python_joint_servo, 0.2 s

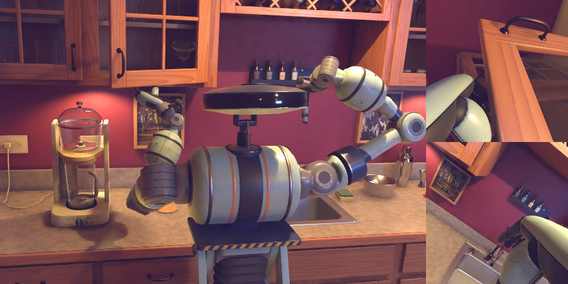R joints 155 69 -79 132 -73 103 -114, 305 -256 1443, 29 0 -96, 96 0 29, 96, tips 15 -12 123, 21 106 124, 4 106 125, -13 107 122. L joints 58 8 -26 96 -76 -67 164, 646 245 1506, 69 6 72, 11 -99 -2, 29, tips 12 -25 124, 21 -70 125, 4 -69 125, -13 -70 121. Torso joints 499. Camera -1094 326 1709, 95 -20 -25, -19 -98 4
right.servo_j([2.708, 1.199, -1.378, 2.303, -1.280, 1.794, -1.998])
right.gripper.move(0.096)
right.move_thumb(0.015, -0.012, 0.123)
right.move_index(0.021, 0.106, 0.124)
right.move_middle(0.004, 0.106, 0.125)
right.move_ring(-0.013, 0.107, 0.122)
left.servo_j([1.014, 0.137, -0.446, 1.668, -1.327, -1.170, 2.860])
left.gripper.move(0.029)
left.move_thumb(0.012, -0.025, 0.124)
left.move_index(0.021, -0.070, 0.125)
left.move_middle(0.004, -0.069, 0.125)
left.move_ring(-0.013, -0.070, 0.121)
torso.move(0.499)

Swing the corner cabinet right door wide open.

right.servo_j([2.710, 1.203, -1.376, 2.304, -1.278, 1.796, -2.000])
left.servo_j([0.993, 0.081, -0.476, 1.771, -1.324, -1.201, 2.763])
left.gripper.move(0.031)
left.move_thumb(0.016, -0.023, 0.124)
left.move_index(0.021, -0.069, 0.125)
